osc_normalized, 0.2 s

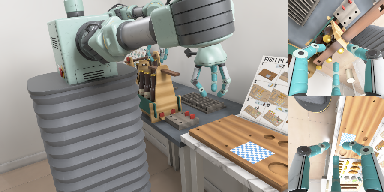R 328 -358 295, 7 3 -100, 94 -35 6, 38, tips 0 -27 147, 23 13 146, -23 14 147. L 436 156 325, -1 1 -100, -26 -97 0, 59, tips 0 38 147, 32 -19 147, -32 -19 147. Base. Camera -157 -912 538, 39 87 -31, 89 -44 -11

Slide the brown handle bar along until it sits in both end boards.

[0.000, 0.000, 0.000, 0.000, 0.000, 0.000, 0.47, 0.000, 0.000, 0.000, 0.000, 0.000, 0.000, 0.000, 0.000, 0.000, -0.007, 0.053, -0.019, -0.011, -0.012, 0.211, 0.18, 0.000, 0.000, 0.000, 0.000, 0.000, 0.000, 0.000, 0.000, 0.000, 0.000, 0.000, 0.000]
